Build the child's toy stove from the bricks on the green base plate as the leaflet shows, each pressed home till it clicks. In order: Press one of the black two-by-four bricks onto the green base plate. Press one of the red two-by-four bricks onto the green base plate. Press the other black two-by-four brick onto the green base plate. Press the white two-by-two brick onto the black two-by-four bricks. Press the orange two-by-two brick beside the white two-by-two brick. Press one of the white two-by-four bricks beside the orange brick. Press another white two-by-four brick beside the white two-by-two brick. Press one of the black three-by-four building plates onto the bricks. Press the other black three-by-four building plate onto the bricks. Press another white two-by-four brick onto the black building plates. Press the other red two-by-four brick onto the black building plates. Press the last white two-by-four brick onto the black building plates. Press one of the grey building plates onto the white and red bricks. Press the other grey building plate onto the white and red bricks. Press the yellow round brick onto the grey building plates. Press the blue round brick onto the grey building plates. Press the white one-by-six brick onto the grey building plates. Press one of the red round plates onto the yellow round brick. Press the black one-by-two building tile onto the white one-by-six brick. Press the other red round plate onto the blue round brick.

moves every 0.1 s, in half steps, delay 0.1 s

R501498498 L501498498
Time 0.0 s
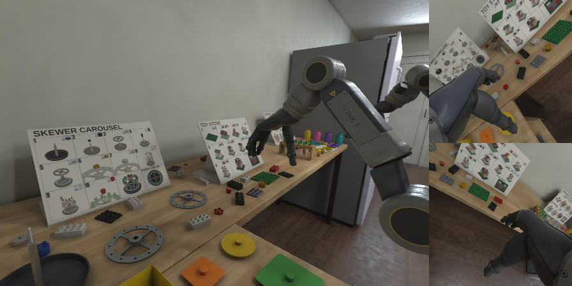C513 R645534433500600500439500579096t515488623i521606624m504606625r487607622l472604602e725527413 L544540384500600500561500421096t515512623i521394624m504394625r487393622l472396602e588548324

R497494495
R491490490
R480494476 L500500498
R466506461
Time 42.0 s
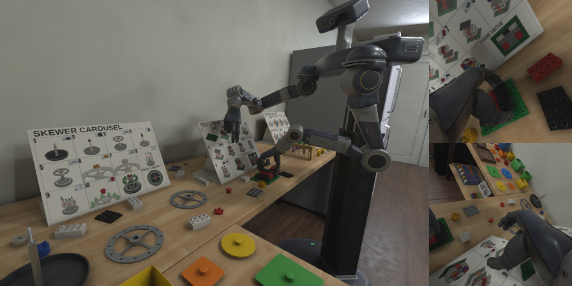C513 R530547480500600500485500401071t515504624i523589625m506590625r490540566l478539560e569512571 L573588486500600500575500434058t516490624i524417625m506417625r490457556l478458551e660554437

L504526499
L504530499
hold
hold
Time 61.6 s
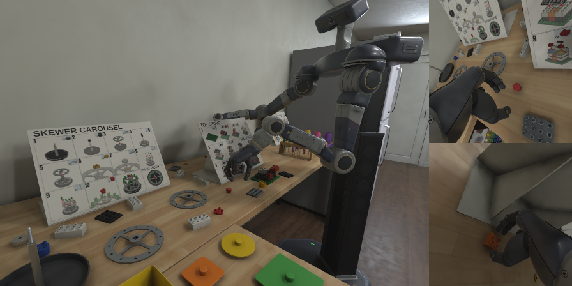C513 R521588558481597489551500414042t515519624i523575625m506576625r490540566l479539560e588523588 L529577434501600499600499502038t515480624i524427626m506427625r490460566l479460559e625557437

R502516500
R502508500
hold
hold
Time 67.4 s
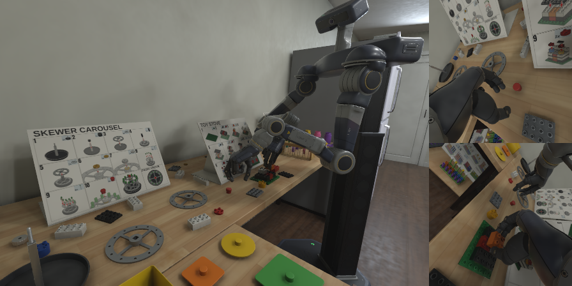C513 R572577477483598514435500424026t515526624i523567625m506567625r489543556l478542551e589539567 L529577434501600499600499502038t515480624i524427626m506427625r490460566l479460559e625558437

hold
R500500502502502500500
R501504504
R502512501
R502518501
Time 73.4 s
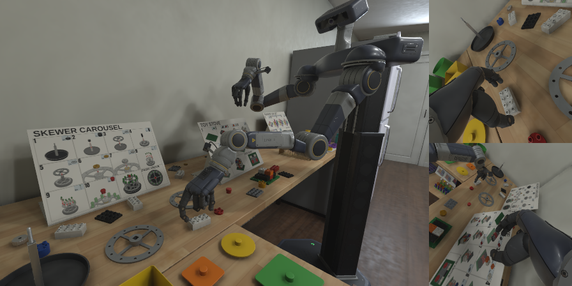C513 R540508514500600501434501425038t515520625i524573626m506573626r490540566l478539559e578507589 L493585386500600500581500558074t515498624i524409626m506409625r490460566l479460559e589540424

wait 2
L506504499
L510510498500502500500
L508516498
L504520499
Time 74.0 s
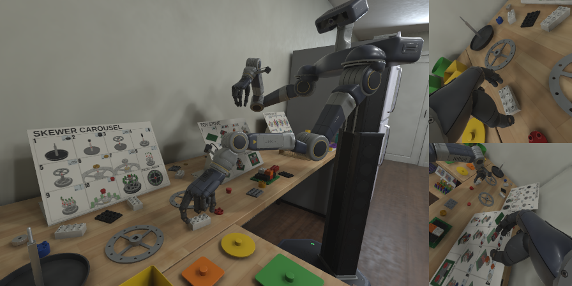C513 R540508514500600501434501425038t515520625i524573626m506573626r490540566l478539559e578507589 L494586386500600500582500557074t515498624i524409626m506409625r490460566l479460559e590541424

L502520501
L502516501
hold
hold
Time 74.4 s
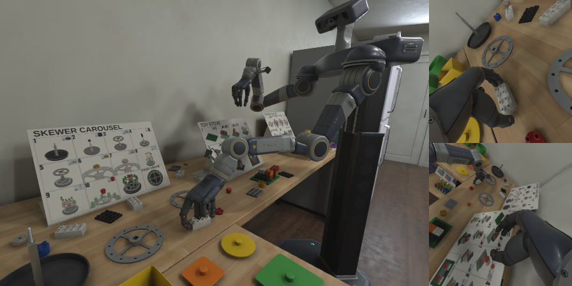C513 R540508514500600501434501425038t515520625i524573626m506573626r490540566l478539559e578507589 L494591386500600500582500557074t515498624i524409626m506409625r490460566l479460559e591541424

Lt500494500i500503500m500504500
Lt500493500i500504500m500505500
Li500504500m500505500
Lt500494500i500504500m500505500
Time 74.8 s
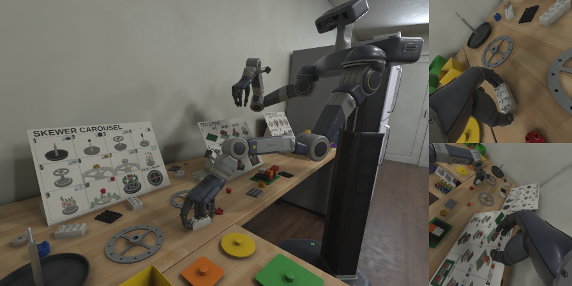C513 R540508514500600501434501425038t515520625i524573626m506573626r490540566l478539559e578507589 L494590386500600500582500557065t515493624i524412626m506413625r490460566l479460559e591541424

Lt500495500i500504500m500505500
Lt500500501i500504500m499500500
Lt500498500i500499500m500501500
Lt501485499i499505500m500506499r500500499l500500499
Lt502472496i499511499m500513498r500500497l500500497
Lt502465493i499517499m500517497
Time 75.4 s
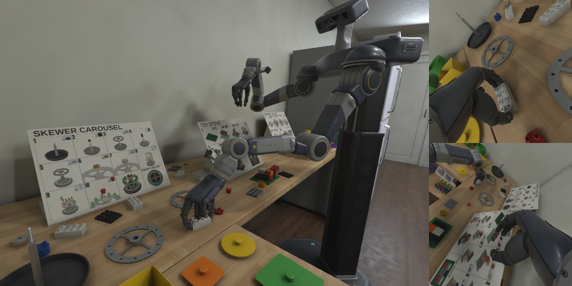C513 R540508514500600501434501425038t515520625i524573626m506573626r490540566l478539559e578507589 L494590386500600500582500557061t515490624i524414626m506415625r490460566l479460559e591541424

Lt502467493i499517498m500517496r500500497
Lt502466492i499518498m500519496r500500497l501499498
Ll501499498
Lm499518496r500500497l501499498
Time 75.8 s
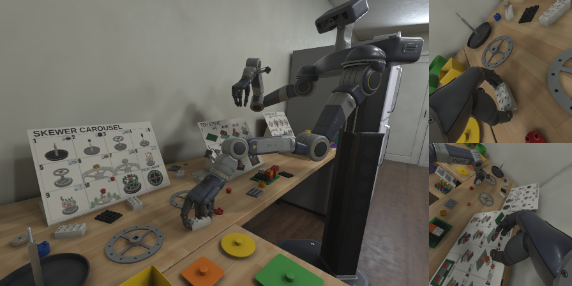C513 R540508514500600501434501425038t515520625i524573626m506573626r490540566l478539559e578507589 L494590386500600500582500557058t515488624i524416625m507416625r490460562l479460556e591541424

Lr500499497l500500498
L502496500
L504484501r500499497l500500498
L508468506500502502500
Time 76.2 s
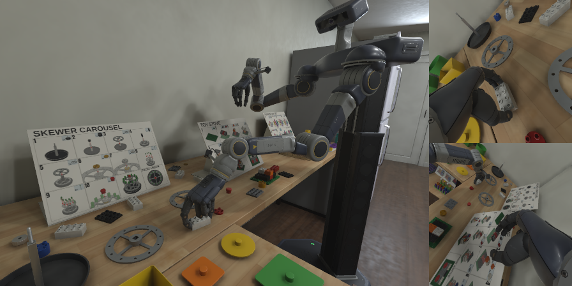C513 R540508514500600501434501425038t515520625i524573626m506573626r490540566l478539559e578507589 L494590386500600500582500557058t515488624i524416625m506416625r490459558l479459553e591541424

L520458524500510502500
L535454541500520500500r500499499l500499499
L552458562500528498500
L563466575500532500500
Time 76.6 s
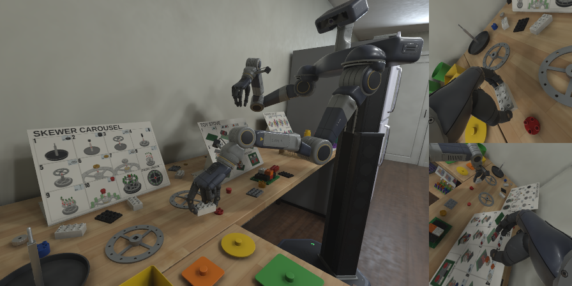C513 R540508514500600501434501425038t515520625i524573626m506573626r490540566l478539559e578507589 L499581392499600500587501548058t515488624i524416625m506416625r490458557l478459551e595545426

L567472583500534500500
L568478585501536498500
R502498500 L570482584501536498500
L570484586502534500500
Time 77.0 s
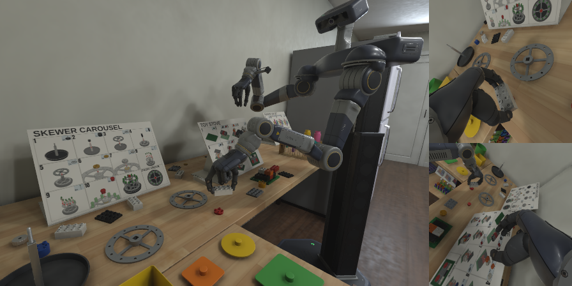C513 R541508514500600501434501425038t515520625i524573626m506573626r490540566l478539559e578507589 L514575411499600500597501524058t515488624i524416625m506416625r490458556l478458551e608553431

L570486586502532500500
L570488586501532498500
L570490586501532498500
L570492584502532500500
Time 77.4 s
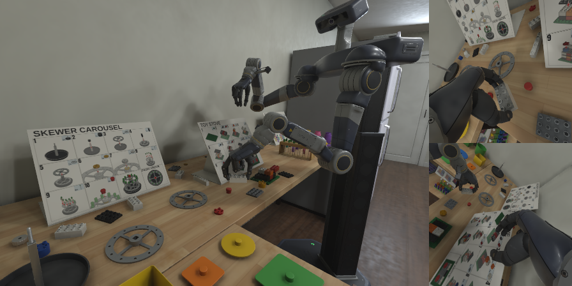C513 R541508514500600501434501425038t515520625i524573626m506573626r490540566l478539559e578507589 L529572430499600500600501499058t515488624i524416625m506416625r490458556l478458551e621557435

L570492584502532500500
L570494586500532498500
L570496586500532498500
L570498584502530500500
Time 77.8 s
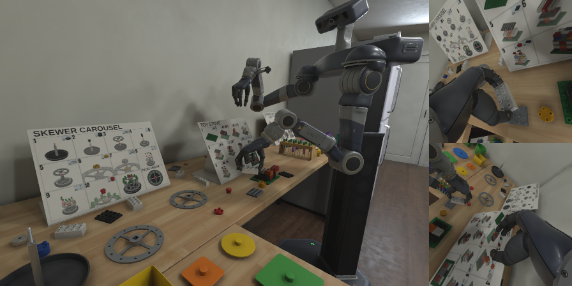C513 R540508514500600501434501425038t515520625i524573626m506573626r490540566l478539559e577507589 L544570449499600500597501475058t515488624i524416625m506416625r490458556l478458551e634559439

L570498584502530500500
L570500584502532500500
L570504584502532500500
L569508582500530500500
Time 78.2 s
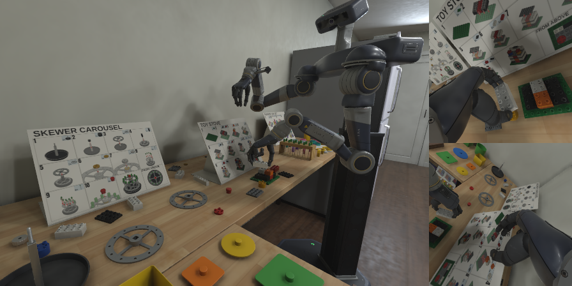C513 R540508514500600501434501425038t515520625i524573626m506573626r490540566l478539559e577507589 L560571468499600501588501453058t515488624i524416625m506416625r490458556l478458551e646558439

L564514577500528500500
L558518568501526498500
L540522548501518498500
L523522525500510500500
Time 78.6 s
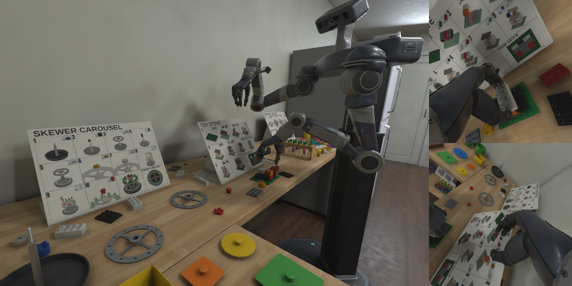C513 R541508514500600501434501425038t515520625i524573626m506573626r490540566l478539559e578507589 L573574484500600501577500436058t515488624i524416625m506416625r490458556l478458551e654556437

L511514510
L504504501502502500500
hold
hold
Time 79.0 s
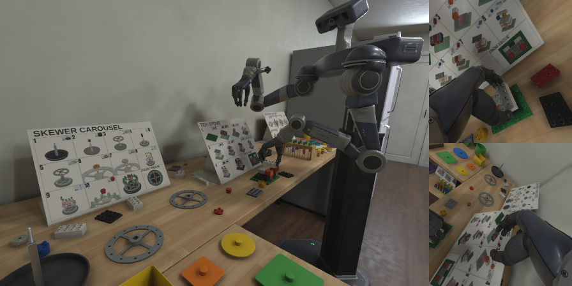C513 R540508514500600501434501425038t515520625i524573626m506573626r490540566l478539559e577507589 L574576486500600501574500433058t515488624i524416625m506416625r490458556l478458551e656556437

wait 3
L501500498
hold
hold
L498502500498500500500
L496504501
L498512500
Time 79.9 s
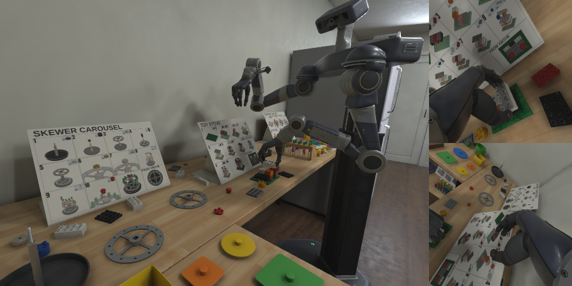C513 R540508514500600501434501425038t515520625i524573626m506573626r490540566l478539559e578507589 L574577486500600501574500433058t515488624i524416625m506416625r490458556l478458551e656556437

L500520500
L501524498
L503522497
L499512496
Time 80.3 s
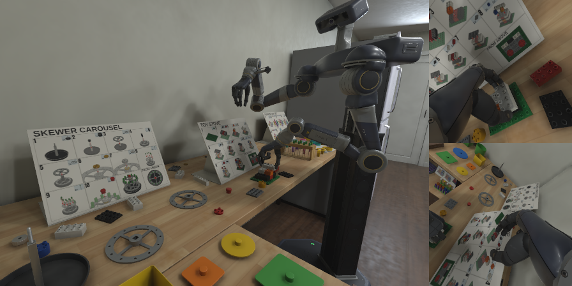C513 R540508514500600501434501425038t515520625i524573626m506573626r490540566l478539559e578507589 L574581486501600500574500433058t515488624i524416625m506416625r490458556l478458551e657555437

L497504495
L499502496
hold
L502502500
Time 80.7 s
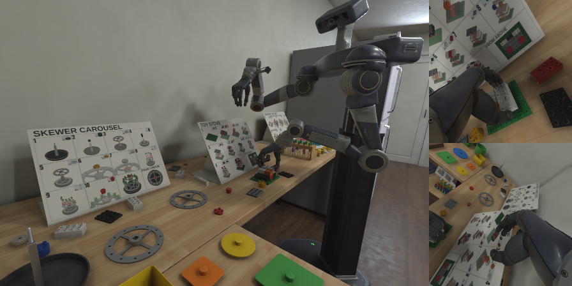C513 R540508514500600501434501425038t515520625i524573626m506573626r490540566l478539559e578507589 L573583486500600500574500433058t515488624i524416625m506416625r490458556l478458551e658555437

L502504500
L502508500t504466492r499499499
L502514500
L502518500
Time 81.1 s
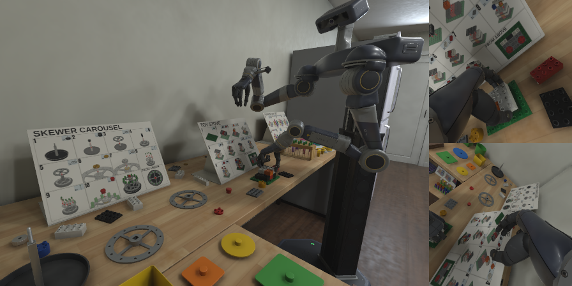C513 R541508514500600501434501425038t515520625i524573626m506573626r490540566l478539559e578507589 L573583486500600500574500433058t515488624i524416625m506416625r490458556l478458551e658555437

L502522500
L504526499t502465492
L503528497
L503526497
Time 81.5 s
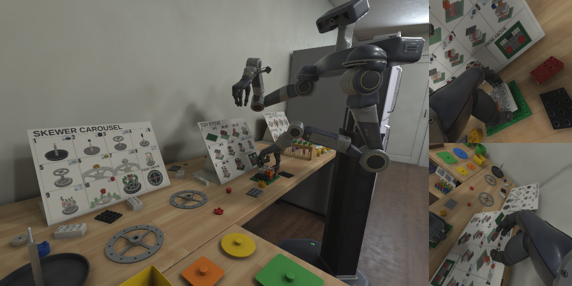C513 R541508514500600501434501425038t515520625i524573626m506573626r490540566l478539559e578507589 L573584486499600501574501433058t515490624i524417625m506417624r489457556l478458551e659555437

L503520497498498499500
hold
hold
L501510498500500500500
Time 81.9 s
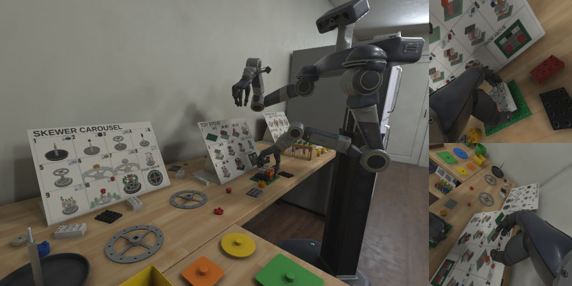C513 R541508514500600501434501425038t515520625i524573626m506573626r490540566l478539559e578507589 L573585486499600500575501434058t515490624i524417625m506417624r489457556l478458551e659555437

L502502500t502473495i499512499m500512498
L502502500t500491500i500504500m500504500
Lt500501500i500499500m500499500
L502502500500500502500t500502500i500498500m500498500
Lt500502500i500497500m500497500
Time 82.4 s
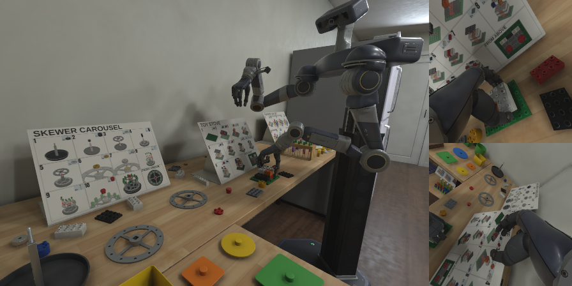C513 R540508514500600501434501425038t515520625i524573626m506573626r490540566l478539559e577507589 L573585486499600501575501434060t515491624i524416625m506416625r489457556l478458551e659555437

Lt500503500i500496500m500496500
Lt500507500i500494500m500494500r500502504l501502502
Lt500504500i500497500m500497501r500501504l501503503
Lt500501500r500502507l501502506
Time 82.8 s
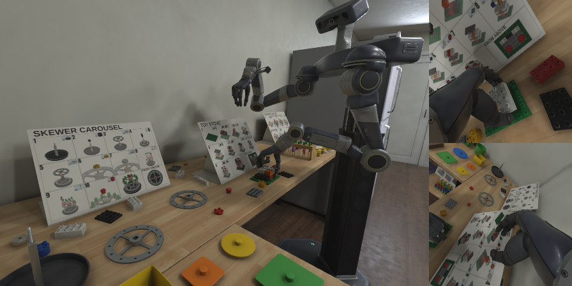C513 R540508514500600501434501425038t515520625i524573626m506573626r490540566l478539559e577507589 L573585486498600501575502434069t515495624i524412625m506412624r490458556l478459551e660555437

Li499501500l500500504
Lr500500504l500500503
L502492500500498498500r500500502l500500502
L502486500t500495500i500505500m500504500r500500503l501500503
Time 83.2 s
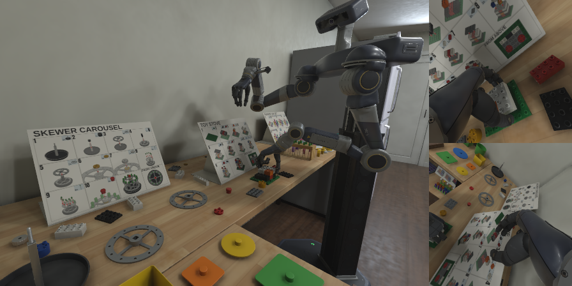C513 R540508514500600501434501425038t515520625i524573626m506573626r490540566l478539559e577507589 L573585486498600501575502434071t515497624i524411625m506410625r490460563l478461557e660555437

L502490500498500499500t500494500i500506500m500505500
Lm500505500
Lt500495500i500505500m500505500
Lt501500500i500501500m500505500
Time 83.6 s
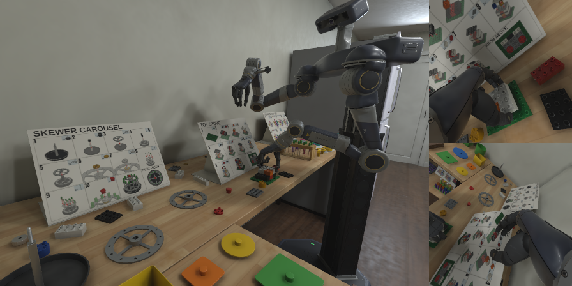C513 R540508514500600501434501425038t515520625i524573626m506573626r490540566l478539559e577507589 L573583486500600499575500434062t515492624i523416625m506415625r490460566l479461560e658555436

Lt501494500i500503500m500503499
Lt501480498i499508499m500507498r500500497l500500498
Lt502467495i499515499m499513497
Lt502465494i499516499m499515497l501500497
L502506500t502465493i499519498m499517496r500500497l501500497
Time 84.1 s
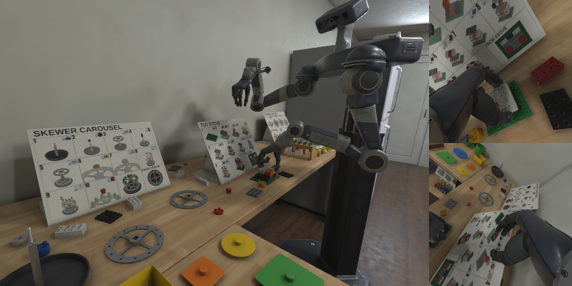C513 R540508514500600501434501425038t515520625i524573626m506573626r490540566l478539559e578507589 L573583486500600499575500434059t515490624i523417625m506417625r490460564l479461558e658555436

L502514500m500518496
L501522498r500500497l500500498
L501528498m500517497r500500497l500500498
L503528497
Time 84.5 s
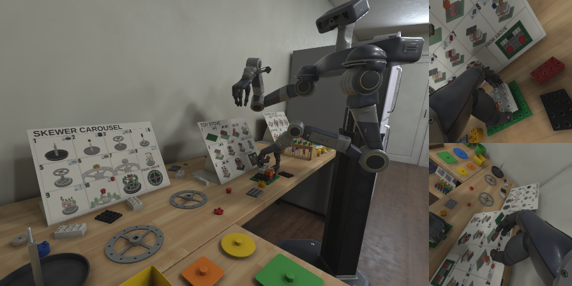C513 R541507514500600501434501425038t515520625i524573626m506573626r490540566l478539559e578507589 L573584486499600500575501434058t515490624i524418625m506418625r490460561l479461555e658555437

Lr500499497l500499498
hold
hold
L503526497501500498500r500499498l500499498
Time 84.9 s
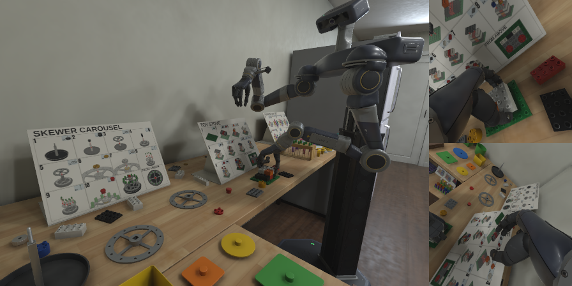C513 R541508514500600501434501425038t515520625i524573626m506573626r490540566l478539559e578507589 L573585486499600500575501434058t515491624i524418625m507418624r490459558l478460553e659555437

L503530497503500497500
hold
Lr500498499
hold
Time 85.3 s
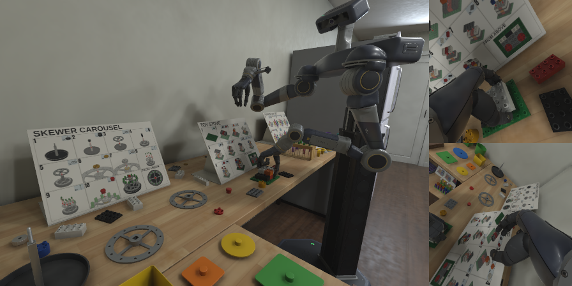C513 R541508514500600501434501425038t515520625i524573626m506573626r490540566l478539559e577507589 L573587486499600502575502434058t515491624i524418625m507418625r490457556l478459551e660555437

hold
L501506498
L502502500500500500500t502472496i499513499m499512498
L502502500t500491500i500504500m500504500
Lt500501500i500499500m500499500
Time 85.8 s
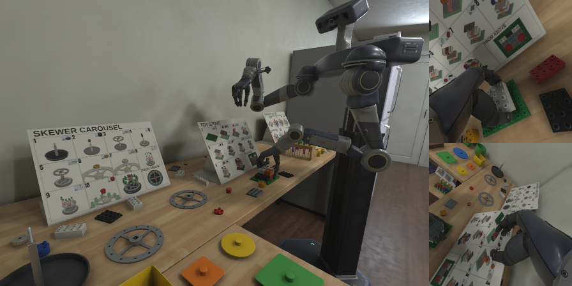C513 R540508514500600501434501425038t515520625i524573626m506573626r490540566l478539559e577507589 L573587486499600502575502434058t515491624i524418625m506418625r490457556l478459551e660555437

Lt500502500i500498500m500498500
Lt500503500i500497500m500497500
Lt500503500i500496500m500496500
Lt500504500i500494500m500494500r500502504l500500503
Lt500502500i500496500m500496500l500501503
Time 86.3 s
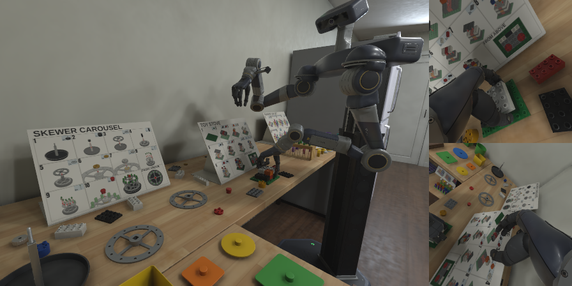C513 R540508514500600501434501425038t515520625i524573626m506573626r490540566l478539559e577507589 L573587486499600502575502434065t514495624i524415625m506415625r490457556l478459551e660555437

L501498498r500502507l501502506
L502488500t501499500r500500504l500501504
L502474500r500500504l500500503
L500454500500500502500l500500502
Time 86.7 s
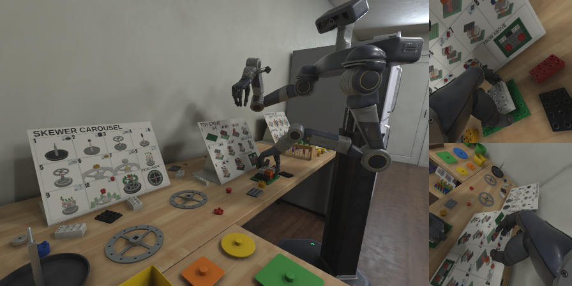C513 R540508514500600501434501425038t515520625i524573626m506573626r490540566l478539559e577507589 L573586486499600502575502434071t515497624i524411625m506411625r490459562l478461556e660555437

L500442500r500500502
L502460500r500500502
Ll501500501
Lr500501501
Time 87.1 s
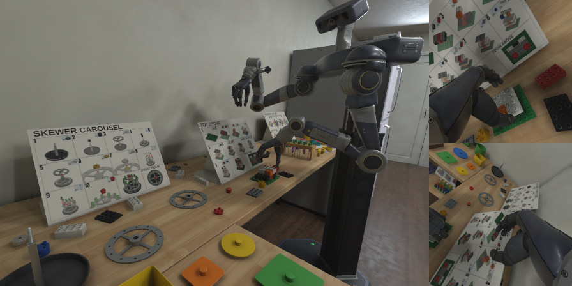C513 R540508514500600501434501425038t515520625i524573626m506573626r490540566l478539559e577507589 L572576486498600502575503434071t515496624i524411625m506411625r490459565l478461558e656556437

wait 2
Lt500502500i499497500m499505499
Lt500507500i496492500m498522491
Lt500512500i494489500m499541469
L502498500t500514499i494488499m501538455
